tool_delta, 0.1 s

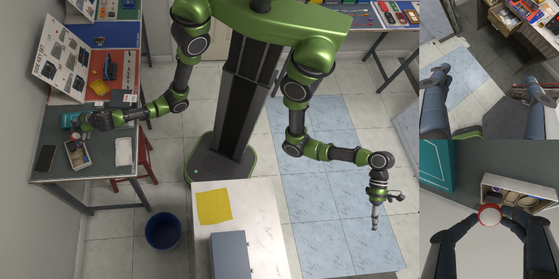R -572 1231 640, -61 77 -21, 60 27 -76, 36, tips 0 -26 145, 12 28 146, -12 26 146. L 764 1085 254, 46 77 -45, -63 -7 -77, 126, tips 0 75 145, 12 -74 147, -12 -74 147. Base. Camera 1332, 6 89 46, 100 -6 0

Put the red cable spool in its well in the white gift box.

R480517502492521508485t500508499i500493498m500494499 L500500500500500500500 B500500500
